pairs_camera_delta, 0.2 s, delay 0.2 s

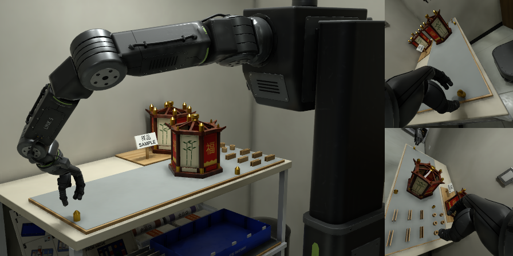R 243 -158 1722, 1 98 21, -100 3 -8, 22, tips 12 16 104, 12 63 106, 5 36 62, -8 34 55, -18 33 50. L -312 183 1161, 0 98 22, -41 20 -89, 34, tips 13 -16 104, 19 -63 106, 5 -63 106, -8 -34 56, -18 -33 50. Base. Camera 507, 0 -98 -22

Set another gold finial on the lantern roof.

R: position x=+0 y=+0 z=+0 grip=-1 thumb thumb_x=+0 thumb_y=+0 thumb_z=+0 index index_x=+0 index_y=-1 index_z=+0 middle middle_x=+0 middle_y=+0 middle_z=+0 ring ring_x=+0 ring_y=+0 ring_z=+0 little little_x=+0 little_y=+0 little_z=+0 | L: position x=+5 y=+7 z=+5 grip=+1 thumb thumb_x=+0 thumb_y=+0 thumb_z=+0 index index_x=+0 index_y=+0 index_z=+0 middle middle_x=+0 middle_y=-1 middle_z=+0 ring ring_x=+0 ring_y=-1 ring_z=+0 little little_x=+0 little_y=+0 little_z=+0 | base forward=+0 left=+0 turn_left=+0.0
